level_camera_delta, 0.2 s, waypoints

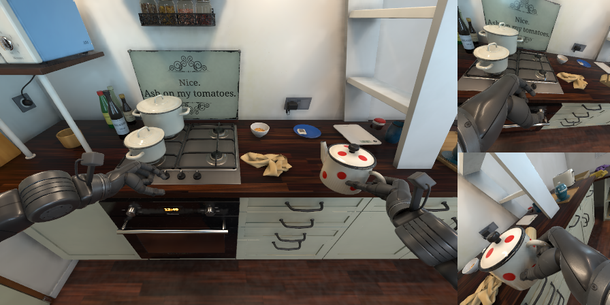R 404 386 358, -29 44 85, 94 -4 35, 21, tips 16 2 126, 21 42 62, 6 33 89, -11 65 121, -34 78 112. L -193 376 333, 73 67 15, 20 0 -98, 25, tips 16 -19 124, 15 -75 125, 7 -43 74, -10 -41 66, -21 -39 60. Base. Head 0 38. Camera 561, 0 62 79, 100 0 0

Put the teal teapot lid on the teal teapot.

R502499500501500501485t501507501i500500496m500500500r501498500l500500500 L502500500500500500501t500500500m500500500r500500500l500500500 B500501500
